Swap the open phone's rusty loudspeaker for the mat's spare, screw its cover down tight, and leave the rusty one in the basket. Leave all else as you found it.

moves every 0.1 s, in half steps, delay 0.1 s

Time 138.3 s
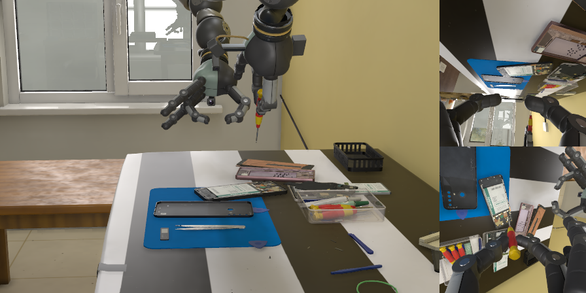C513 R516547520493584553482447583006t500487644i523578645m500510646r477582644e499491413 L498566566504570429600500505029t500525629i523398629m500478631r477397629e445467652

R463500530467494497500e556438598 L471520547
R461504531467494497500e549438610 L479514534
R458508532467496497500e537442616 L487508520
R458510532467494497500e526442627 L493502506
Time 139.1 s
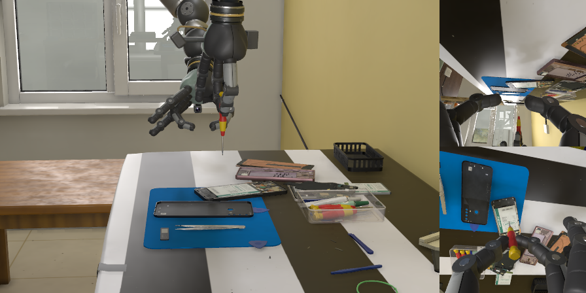C513 R500551533496599510472490595006t500487644i523578645m500510646r477582644e515468456 L491572579504570429600500505029t500525629i523398629m500478631r477397629e438466654

R472524503500492500500e499484522
R475526502502492501500e499486517 L498498499
R480528502502490501500e499484517
R487530501500490500500e498488519
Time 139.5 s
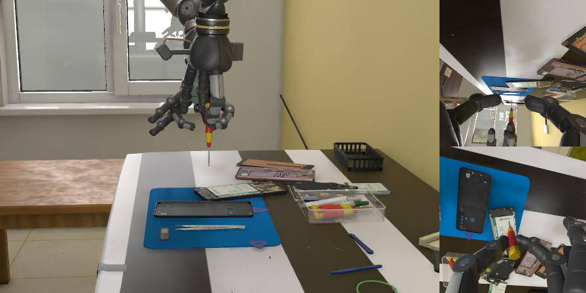C513 R494558534495600508465491593006t500487644i523578645m500510646r477582644e515463462 L491571579503571429600500505029t500525629i523398629m500478631r477397629e438466654

R494522499500494500500
R496510498
hold
hold
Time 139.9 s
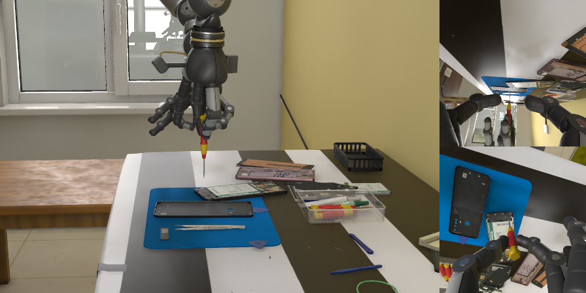C513 R492562535495600508462491592006t500487644i523578645m500510646r477582644e515463463 L491572579504571429600500505029t500525629i523398629m500478631r477397629e438466654

hold
hold
hold
L499498497
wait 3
R496500500500536500500
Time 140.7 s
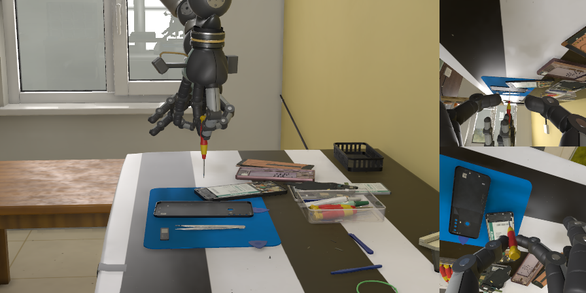C513 R492562535495600508462490592006t500487644i523578645m500510646r477582644e515463463 L491571579504571429600500505029t500525629i523398629m500478631r477397629e438466654

R495502502500572500500
R493504501501586498500e498524499 L499498497
R495504502501588498500e498496514
R495504502501588498500
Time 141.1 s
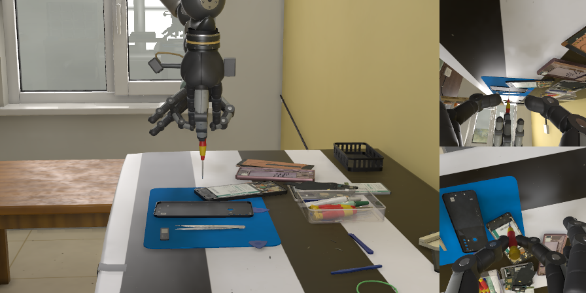C513 R492563535499600510512491599006t500487644i523578645m500510646r477582644e515467463 L491571578503571429600500505029t500525629i523398629m500478631r477397629e438466654

R495504502501588498500e497504518
R493504501500588500500e497494523
R495502502501582498500e495496526
R497500501501550498500
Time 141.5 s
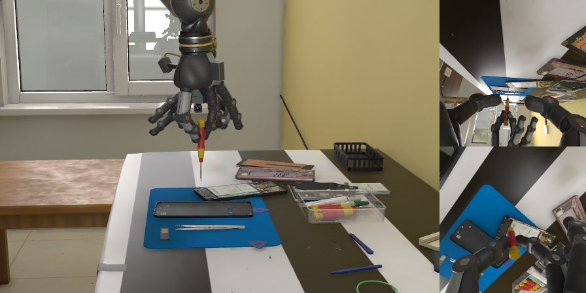C513 R491564536505600508570491571006t500487644i523578645m500510646r477582644e514466468 L491571578504571429600500505029t500525629i523398629m500478631r477397629e438466654

hold
R499498497500502500500
hold
R499500497
R499502497500492500500
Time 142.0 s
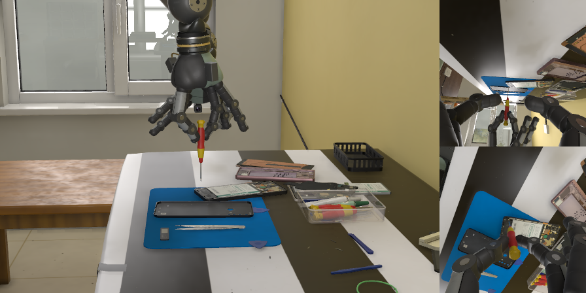C513 R491564536507600507579491560006t500487644i523578645m500510646r477582644e514466469 L491571578503571429600500505029t500525629i523398629m500478631r477397629e438466654

R499506497500484500500
R499506497500480500500
R499506497500480500500
R499504497500488500500
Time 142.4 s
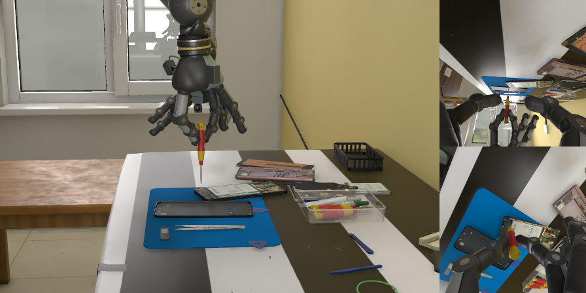C513 R491565536506600507573491568006t500487644i523578645m500510646r477582644e514467469 L491571578504571429600500505029t500525629i523398629m500478631r477397629e438466654

R499500497
hold
hold
R498504499
R498510499
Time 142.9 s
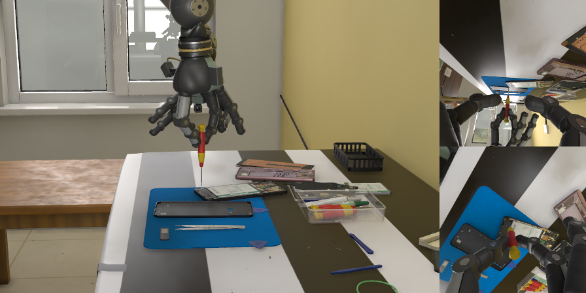C513 R491566536506600507570491571006t500487644i523578645m500510646r477582644e514467468 L491571578504571429600500505029t500525629i523398629m500478631r477397629e438466654

R498510499
R499506497
R499502497
hold
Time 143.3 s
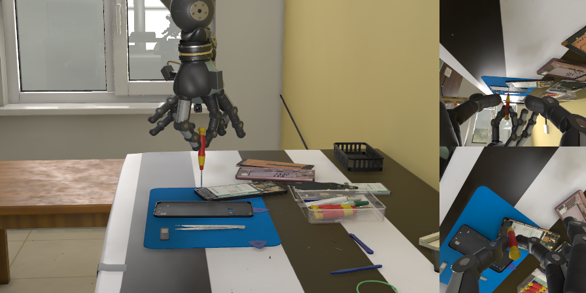C513 R491567536506600507570491571006t500487644i523578645m500510646r477582644e513468469 L491571578504571429600500505029t500525629i523398629m500478631r477397629e438466654

hold
R499502497500452500500e502482501
R501502498500404500500
R501502498500386500500
R499504497499382502500e501470503
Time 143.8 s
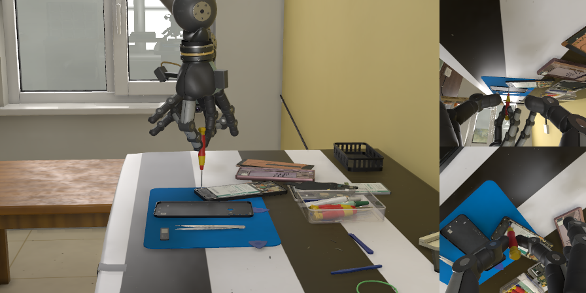C513 R491567536503600509542491590006t500487644i523578645m500511646r477582644e514464468 L491572578504571429600500505029t500525629i523398629m500478631r477397629e438466654

R501502498499384502500
R500502500500384500500e498464521
R498504499500382500500
R499502497500384500500e489462537
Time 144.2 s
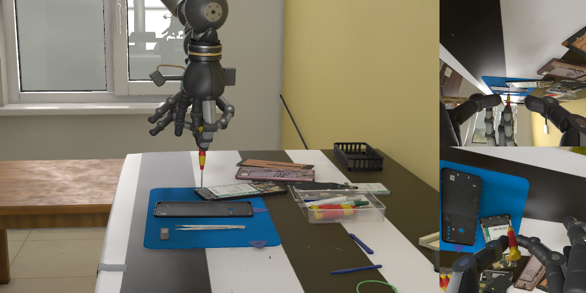C513 R491567537495600508458490590006t500487644i523578645m500511646r477582644e514457470 L491572578503571429600500505029t500525629i523398629m500478631r477397629e438466654

R499502497499384502500
R500502500499384502500e488478538
R498502499500384500500e488498534
R496504498500384500500e490508528
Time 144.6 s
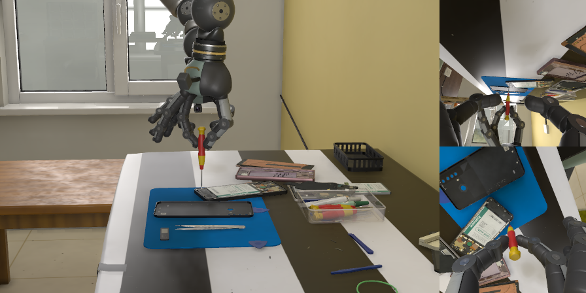C513 R491567537490600502404490527006t500487644i523578645m500511646r477582644e512450478 L491571579504571429600500505029t500525629i523398629m500478631r477397629e438466654

R497502497498384499500e493524521
R497502497498384499500e494528519
R496502498499386502500e494518519
R496502498500384500500e495510517
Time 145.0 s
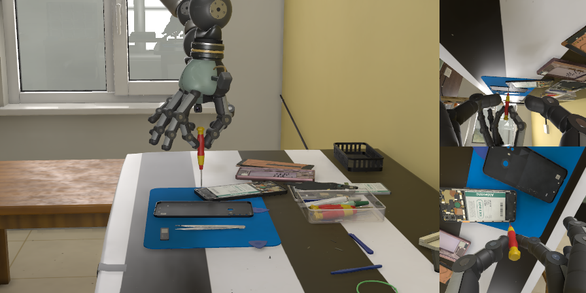C513 R491567537493600494417491444006t500487644i523578645m500511646r477582644e510453482 L491571579504571429600500505029t500525629i523398629m500478631r477397629e438466654

R496502498500384500500e496514514
R497502497500384500500e495510511
R497502497500384500500e497510507
R497502497500384500500e499512502
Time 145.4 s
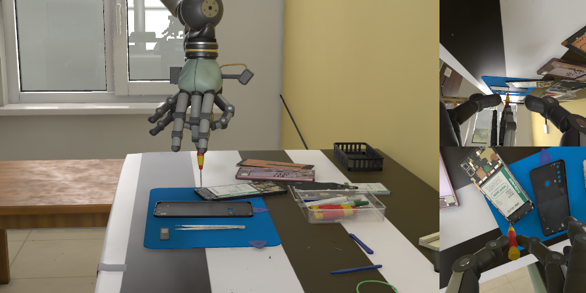C513 R491568537501600491500491400006t500487644i523578645m500511646r477582644e509455485 L491572578504571429600500505029t500525629i523398629m500478631r477397629e438466654

R498502495500386500500e502510496 Le503498499
R498502495500384500500e503504493
R497502497500384500500e505506489
R497502497499392502500e506504485
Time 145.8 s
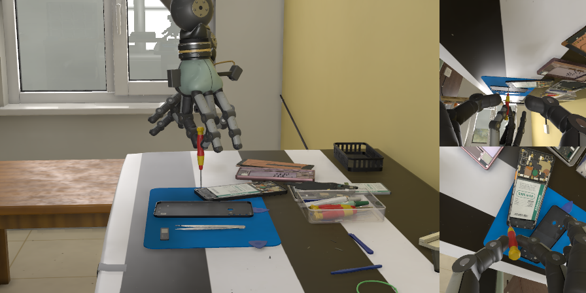C513 R491567536507600494568491427006t500487644i523578645m500511646r477582644e510456484 L491572578503571429600500505029t500525629i523398629m500478631r477397629e438466654

R498498495500434500500
R500492496500484500500
R498490499500544500500
R497490501501592498500e499514508
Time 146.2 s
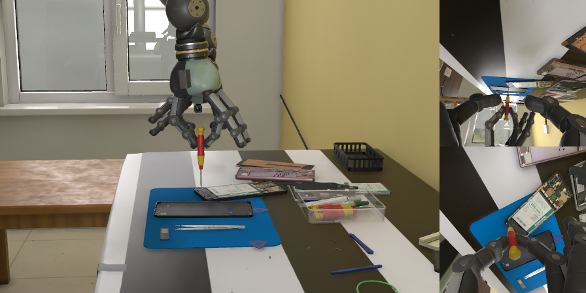C513 R491567536509600498594491468006t500487644i523578645m500510646r477582644e510455482 L491572578503571429600500505029t500525629i523398629m500478631r477397629e438466654

R497494501501612498500e498520506
R500496500501616498500
R498498499500616500500e499514502
R500498500501616498500
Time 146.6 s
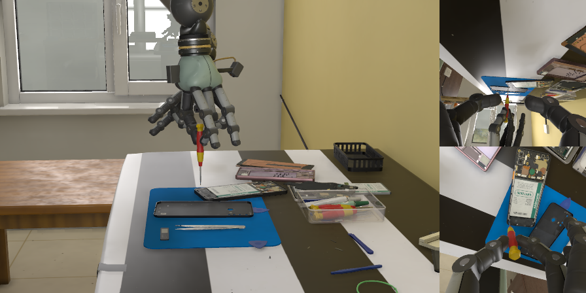C513 R491566536505600492546491412006t500487644i523578645m500510646r477582644e510460482 L491571579504571429600500505029t500525629i523398629m500478631r477397629e438466654

R500498500501616498500e502502496
R499500497501616498500e503498493
R501498498501614498500e505496489
R498498499503614499500
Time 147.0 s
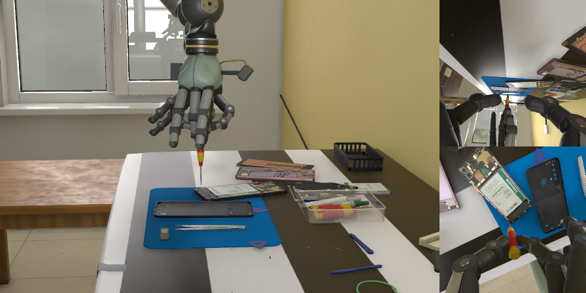C513 R491566537496600491453490412006t500487644i523578645m500510646r477582644e511460480 L491571578503571429600500505029t500525629i523398629m500478631r477397629e438466654

R501498498501616498500e507508473
R502500496500616500500e507506473
R501500498500616500500
R497500497500616500500
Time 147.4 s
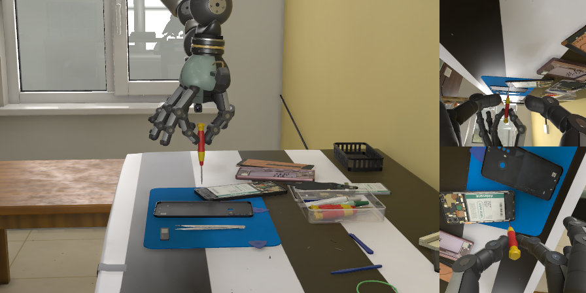C513 R491566537491600496405491469006t500487644i523578645m500510646r477582644e512462475 L491571578504571429600500505029t500525629i523398629m500478631r477397629e438466654

R499498497501616498500e506520466
R500498496501616498500e505506472
R498498495501616498500
R497498497500614500500
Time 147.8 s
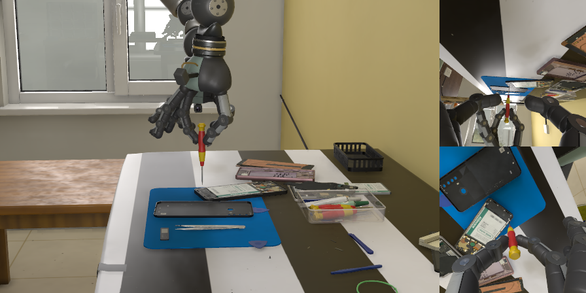C513 R492566537492600504415491553006t500487644i523578645m500510646r477582644e514467468 L491571578504571429600500505029t500525629i523398629m500478631r477397629e438466654

R497498497500614500500
R497498497501616498500e497528486
R497498497501612498500e500500500
R496498498501610498500e500494511
